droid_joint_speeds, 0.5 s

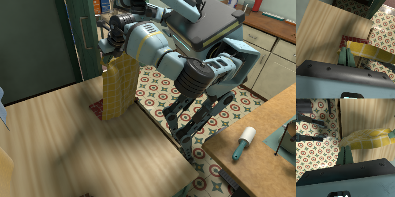R joints 133 22 -66 109 108 -99 -21, 392 -21 552, 9 23 -97, 90 40 18, 2. L joints 135 31 -83 94 101 -75 -3, 560 56 526, 28 -40 -87, -91 -39 -11, 3. Torso joints 390. Base. Camera 670 791 974, -29 -68 -68, -93 36 4

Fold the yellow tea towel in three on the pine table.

[0.01, -0.05, 0.00, -0.01, 0.00, 0.01, 0.04, 0.97, 0.00, 0.05, 0.01, 0.05, 0.01, -0.01, 0.00, 0.95, 0.000, 0.000, 0.000, 0.000]
